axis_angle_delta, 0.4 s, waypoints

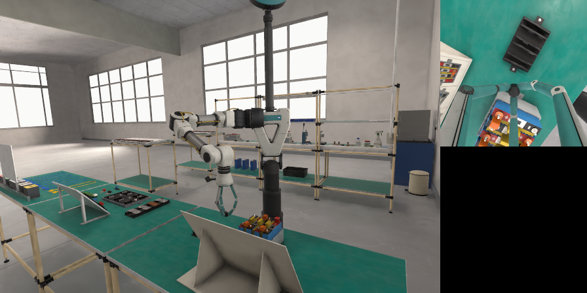R 436 -269 138, 0 -1 -100, -84 54 -1, 18, tips 0 -14 199, 13 8 199, -14 8 199. Base. Camera 1536 -154 622, -98 -11 -14, -11 99 -4

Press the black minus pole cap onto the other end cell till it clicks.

position: -4.7 11.9 1.4; rotation: 0.10 0.11 -0.99 0.5; gripper: 0.3; thumb: 0.0 0.5 -0.2; index: -0.7 -0.4 -0.2; middle: 0.9 -0.4 -0.3
base: 0.0 0.0 0.0
